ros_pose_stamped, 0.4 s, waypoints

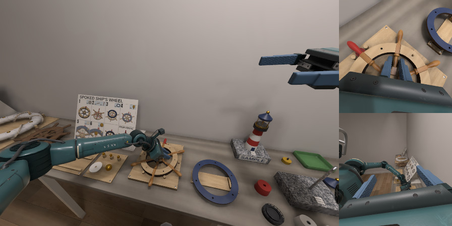R 373 -246 486, 19 98 -7, 97 -18 13, 110. L 526 0 25, 19 -61 -77, -96 -29 -1, 20. Base. Camera 119 -2 526, 86 -2 -51, -2 -100 0
right_pose: {position: {x: 0.3734, y: -0.2462, z: 0.4855}, orientation: {x: -0.533, y: -0.500, z: -0.555, w: 0.397}}
right_gripper: {position: 0.1100}
left_pose: {position: {x: 0.5258, y: -0.0003, z: 0.0247}, orientation: {x: 0.754, y: -0.563, z: 0.273, w: 0.200}}
left_gripper: {position: 0.0198}
base: {forward: 0.0000, left: 0.0000, turn_left: 0.000}

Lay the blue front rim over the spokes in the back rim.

right_pose: {position: {x: 0.3736, y: -0.2462, z: 0.4854}, orientation: {x: -0.533, y: -0.500, z: -0.555, w: 0.397}}
left_pose: {position: {x: 0.5239, y: -0.0073, z: 0.0610}, orientation: {x: 0.754, y: -0.563, z: 0.272, w: 0.200}}
base: {forward: -0.0002, left: 0.0002, turn_left: 0.000}
